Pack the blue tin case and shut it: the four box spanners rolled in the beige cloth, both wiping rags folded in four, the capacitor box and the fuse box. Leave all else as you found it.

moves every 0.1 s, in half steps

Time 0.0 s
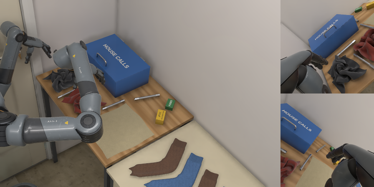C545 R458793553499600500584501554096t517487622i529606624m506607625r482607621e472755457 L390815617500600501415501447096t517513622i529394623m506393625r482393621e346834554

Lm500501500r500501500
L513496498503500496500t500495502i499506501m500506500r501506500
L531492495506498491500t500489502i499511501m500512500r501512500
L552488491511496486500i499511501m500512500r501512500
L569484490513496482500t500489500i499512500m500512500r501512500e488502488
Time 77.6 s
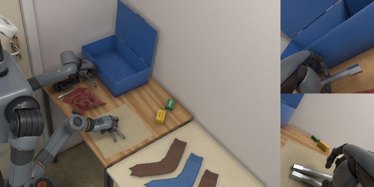C545 R487853538538589523587456523015t517523608i526565609m506543575r487540567e404831444 L453852624504600504433506426006t517471608i525442609m506455565r487458558e354833573

R500454490492500513500t500504499e526506503
R502462490492500513500e525506507
R501470492494500511500e525504507
R499482496495500505500t500501500e518502503
R498492498498500502500e508502501
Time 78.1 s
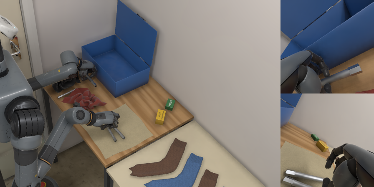C545 R487844536530594518591467526011t517527607i526565609m506543575r487540567e410832445 L453852624504600504433506426006t517471608i525442609m506455565r487458558e354833573

hold
hold
R505498495 L501484494
R510494488498498502500 L502470488500502498500
R518492481495496503500 L504456478501504494500
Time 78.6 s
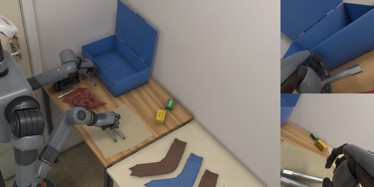C545 R488843535529594517591467526010t517528608i526565609m506543575r487540567e411832444 L453849623505600504433506426006t517471608i525442609m506455565r487458558e355834573

R523490476495494503500 L508452467501504494500
R523488474495494503500 L512464455501502496500e505500495
R521488473495494503500 L518478446503502496500e500498502
R521486475495494503500 L519488440e495498507
R523488476495496503500 L519496438500502498500e499500504
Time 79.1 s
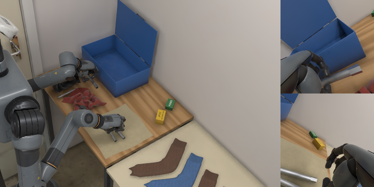C545 R494840527524596515590472533010t517528607i526565609m506543575r487540567e415831440 L457840608509599506432511428006t517471608i525442609m506455565r487458558e355833573

R523488474495496505500 L519500438501502496500t501495498i500503499e504504491
R523488474495494505500 L519502438e506504487
R523486476495494503500 L519500436500502498500e507500495
R521488475495496503500 L519498438t501495498i500504499e507498507
R521488475495496503500 L519500438500502498500e509500504
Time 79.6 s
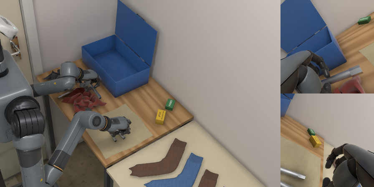C545 R500837520520597511589477539010t517528607i526565609m506543575r487540567e421830437 L462840591512599507431513429004t517469607i525442609m506455565r487458558e357834572

R523488476495494503500 L519502438503502496500e513502494
R523490474495494503500 L519500436i500504498e517500507
R523490472495496503500 L519500436500500498500e520498512
R523490474495496503500 L519502438500502498500e523498508
R523492474497494504500 L519502438501502496500e526496513
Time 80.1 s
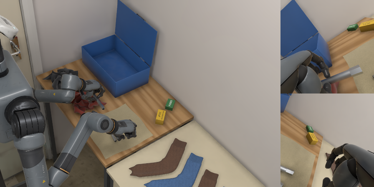C545 R506834513516598508588482544010t517528607i526565609m506543575r487540567e426828434 L467841574515599509430517430004t517469607i525443610m506455565r487458558e362834573

R523494474497496504500 L519506440e528496505
R523496474497496504500 L521508441e532494504
R523496472497496504500 L521510439500500498500e536494504
R521498471497496504500 L521512439e534498494
R521500473497496504500 L519514440
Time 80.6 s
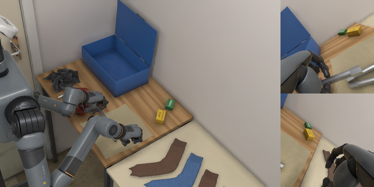C545 R513834505512599507586486549010t517528607i526565609m506543575r487540567e430826430 L473844557517598510431519430004t517469607i525443610m506455565r487458558e370832574

R523500474497496504500 L521512441500500498500
R523498472499496504500 L521514441
R523498472499498504500 L519518440
R521500473498498502500 L518526446
R521500473498496502500 L517532452500502498500
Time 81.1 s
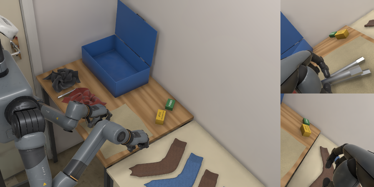C545 R519834497509599505585489552010t517528607i526565609m506543575r487540567e433823427 L478849542517598510431520430004t517469607i525443610m506455565r487458558e377832565

R518500479497496504500 L513532464
R513498484 L508528475
R508498491 L502516488
hold
hold
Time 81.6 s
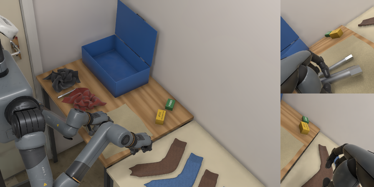C545 R521834494508600505584491553010t517528607i526565609m506543575r487540567e434822426 L480854537518598510431520431004t517469607i525443610m506455565r487458558e379832562

L500500502
hold
L500504500
L500508500500498502500
L500514500e503498505
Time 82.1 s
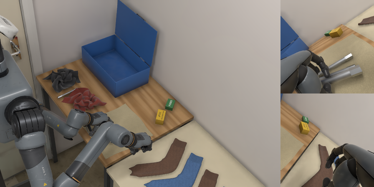C545 R521833494508600505584491553010t517528607i526565609m506543575r487540567e434822426 L480855537517598510431520430004t517469607i525443610m506455565r487458558e379832562

L500516502498500502500
L500518502
L500518502497500504500
L500514500
L500510500
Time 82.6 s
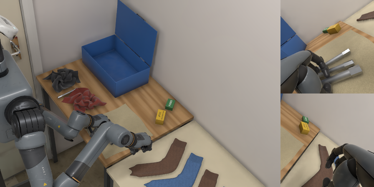C545 R521833494508600505584491553010t517528607i526565609m506543575r487540567e434822426 L480860537516598509430517430004t517469607i525443610m506455565r487458558e379832563

hold
hold
Lt500497499
Lt500499500i500501499
Lt500501500i500499500
hold
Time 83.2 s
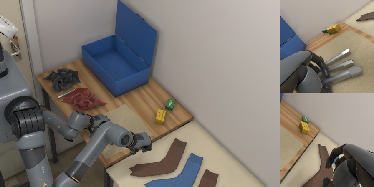C545 R521833494508600505584491553010t517528607i526565609m506543575r487540567e434822426 L480860537516598509430517430004t517469607i525442609m506455565r487458558e378832563

Lt500503500i500498500
Lt500503500i500497500
Lt500505500i500493500m500500501r500500501
Lt501503500i501492500m500501505r500501504
Lt501500500i501493500m500500506r500502506
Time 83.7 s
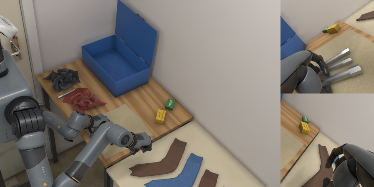C545 R521833494508600505584491553010t517528607i526565609m506543575r487540567e434822426 L480860537516598509430517430012t517474607i526436609m506455567r487458559e378832563

Lt500499501i500495500m500500506r500502506
Lm500500505r500501504
Li500500501r500500503
Li500502500
Li500503500
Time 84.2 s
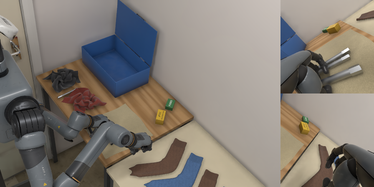C545 R521833494508600505584491553010t517528607i526565609m506543575r487540567e434822426 L480860537516598509430517430012t517473608i526432609m506456574r487460566e378832563

Lm500500501
hold
L500496500i500501500
L500484500i500501500
L500468502500502502500
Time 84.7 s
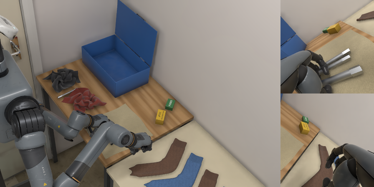C545 R521833494508600505584491553010t517528607i526565609m506543575r487540567e434822426 L480860537515598509430517430011t517473608i526435609m506456575r487460566e379832563

L497456506500506502500
L491450515499512504500
L485452526499520506500
L480456531499524508500
L480458533499526508500e488496545
